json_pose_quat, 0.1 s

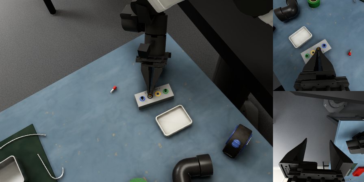R 302 -301 192, 5 1 -100, -1 100 1, 75. L 407 63 34, 38 54 -75, 82 -58 0, 6. Camera 527 365 635, -13 -47 -88, -89 43 -10
{"right": {"position": [0.302, -0.301, 0.192], "rotation": [0.026, -0.003, 1.000, 0.007], "gripper": 0.075}, "left": {"position": [0.407, 0.063, 0.034], "rotation": [0.162, -0.831, -0.430, -0.313], "gripper": 0.006}}

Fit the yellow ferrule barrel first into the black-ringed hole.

{"left": {"rotation": [0.164, -0.831, -0.429, -0.313], "gripper": 0.021}}
